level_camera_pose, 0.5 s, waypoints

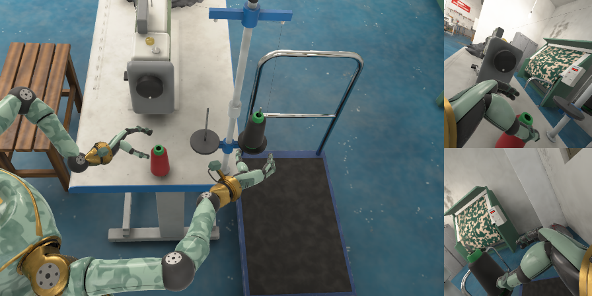R 162 918 590, 14 24 96, 99 0 -14, 69, tips 13 -2 104, 18 80 106, 3 80 106. L -133 1029 685, 95 31 0, 0 0 -100, 72, tips 13 3 104, 18 -81 105, 3 -82 105. Camera 1941, 7 83 55, 100 -8 0
R541730397514524596599500486069t500500500i500500500m500500500 L467757421595531500500500400072t500500500i500500500m500500500

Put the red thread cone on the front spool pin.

R540729398514524596599500486068 L468760421595530500500500400062t500495500i500505500m500505500
